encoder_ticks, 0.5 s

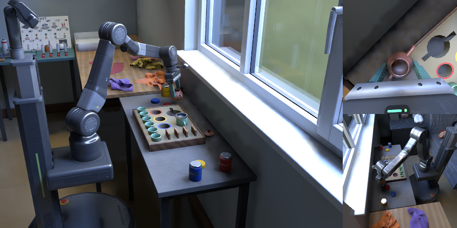R joints -34 37 72 -12 68 77, 587 225 835, 15 -13 -98, -62 -78 0, 72. Torso joints 253. Base. Camera 5 -1598 1584, 26 87 -42, 96 -29 0
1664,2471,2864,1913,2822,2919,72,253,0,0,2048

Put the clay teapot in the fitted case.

1753,2363,3027,1906,2776,2962,61,253,0,0,2048
